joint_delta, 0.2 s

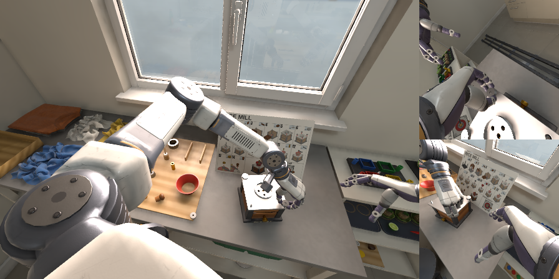R joints 54 21 -39 59 82 -78 -26, 632 -101 223, -34 26 -90, 61 79 0, 96, tips 15 -12 123, 21 106 124, 4 106 125, -13 107 122, -28 104 102. L joints 84 32 -119 89 107 -24 -33, 531 65 129, 0 1 -100, -27 96 0, 17, tips 16 -31 124, 24 -63 125, 5 -63 125, -10 -43 56, -22 -42 51. Torso joints 887. Base. Camera 110 56 752, 53 49 -69, 68 -74 0

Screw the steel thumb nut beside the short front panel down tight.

R499499500497500501497500t500500500i500500500r500500500l500500500 L449504579463541417362485t500483495i499506498m500506498r500500500l500500500 T502 B500500500
